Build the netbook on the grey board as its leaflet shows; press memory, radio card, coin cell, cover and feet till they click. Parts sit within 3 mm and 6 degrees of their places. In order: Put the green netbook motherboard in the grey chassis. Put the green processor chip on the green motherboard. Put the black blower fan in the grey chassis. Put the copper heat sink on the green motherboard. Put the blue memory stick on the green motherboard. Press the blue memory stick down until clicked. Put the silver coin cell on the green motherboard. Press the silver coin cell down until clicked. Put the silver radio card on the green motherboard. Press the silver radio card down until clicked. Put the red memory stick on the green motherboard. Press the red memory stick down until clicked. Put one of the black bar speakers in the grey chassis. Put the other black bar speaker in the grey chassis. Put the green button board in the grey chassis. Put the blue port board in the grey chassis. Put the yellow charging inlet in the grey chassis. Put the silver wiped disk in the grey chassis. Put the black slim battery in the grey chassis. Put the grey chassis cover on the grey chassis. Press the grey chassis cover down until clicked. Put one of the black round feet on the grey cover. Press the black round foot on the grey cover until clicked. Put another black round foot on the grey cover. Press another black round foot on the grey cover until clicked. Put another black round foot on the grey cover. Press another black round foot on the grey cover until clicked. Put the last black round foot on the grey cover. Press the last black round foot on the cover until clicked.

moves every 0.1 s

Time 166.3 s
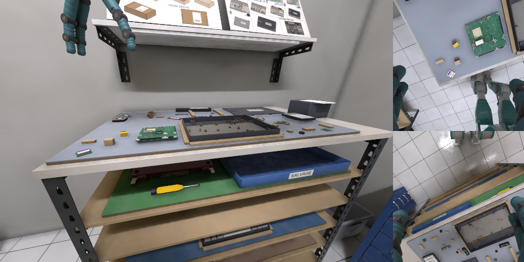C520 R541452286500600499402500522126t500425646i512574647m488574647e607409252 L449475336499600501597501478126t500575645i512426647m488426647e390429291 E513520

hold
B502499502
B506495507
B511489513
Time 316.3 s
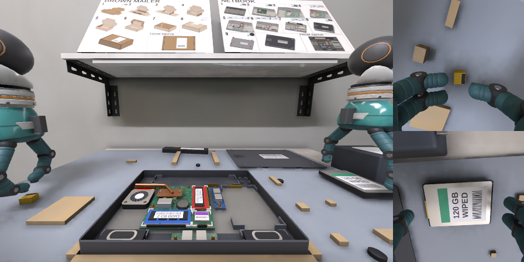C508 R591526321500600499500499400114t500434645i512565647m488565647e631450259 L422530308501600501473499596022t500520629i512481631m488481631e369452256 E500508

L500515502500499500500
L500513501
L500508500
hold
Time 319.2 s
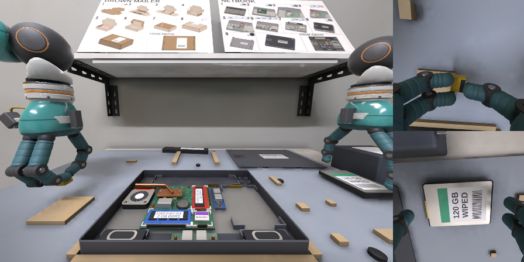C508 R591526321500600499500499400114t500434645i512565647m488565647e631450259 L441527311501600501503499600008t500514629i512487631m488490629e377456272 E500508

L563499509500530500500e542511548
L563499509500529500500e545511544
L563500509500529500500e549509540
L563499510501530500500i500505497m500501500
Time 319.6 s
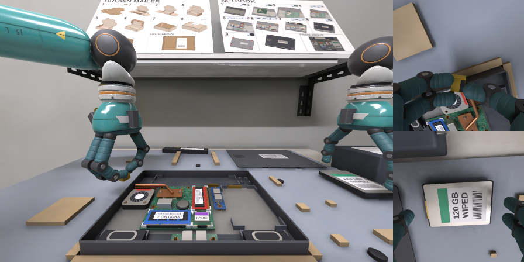C508 R591526321500600499500499400114t500434645i512565647m488565647e631450259 L468526315501600500545500589008t500514629i512487631m488490629e397461291 E500508

L563500510501530500500
L563500510501529500500
L563499510500529499500
L562499509500529499500
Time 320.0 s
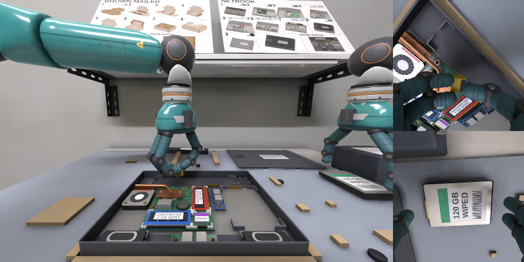C508 R591527321500600499500499400114t500434645i512565647m488565647e630450259 L495527319500600500579500561008t500514629i512487631m488491629e422464302 E500508

L563499510501529499500
L563500510501529500500
L559501509501527500500
L551504507501524499500
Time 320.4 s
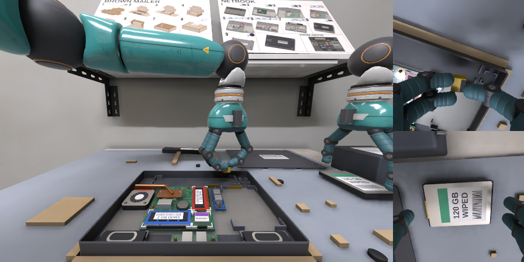C508 R591527321500600499500499400114t500434645i512565647m488565647e630450259 L522526322500600500597500523008t500514629i512487631m488491629e449465304 E500508

L532509505501516499500
L515511503501507499500
L504508502500502499500
hold
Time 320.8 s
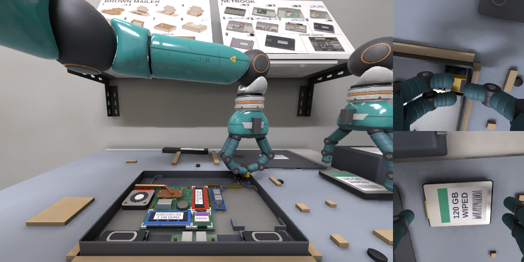C508 R591527321500600499500499400114t500434645i512565647m488565647e631450259 L531530324501600500600499508008t500514629i512487631m488491629e458467303 E500508

hold
hold
L500502499
L499504499
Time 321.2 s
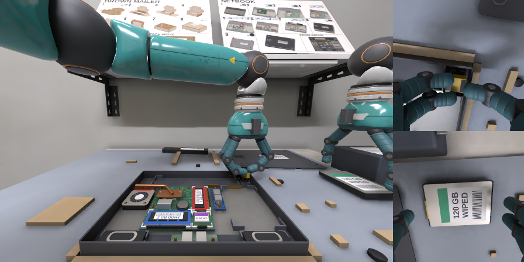C508 R591527321500600499500499400114t500434645i512565647m488565647e630450259 L531531324501600500600499509008t500514629i512487631m488491629e458468303 E500508

hold
L499501500500500501500
hold
hold
